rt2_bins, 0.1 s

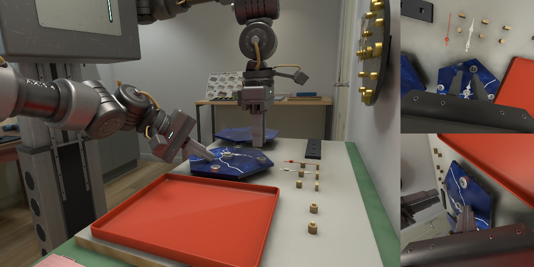R 429 75 55, 52 61 -60, -39 -45 -80, 0. L 527 138 89, 1 0 -100, 17 -99 0, 23. Base. Camera 737 -382 234, -57 79 -22, 82 57 -5

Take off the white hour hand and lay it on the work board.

0 128 128 128 128 128 128 255 114 123 127 128 128 128 201 128 128 128
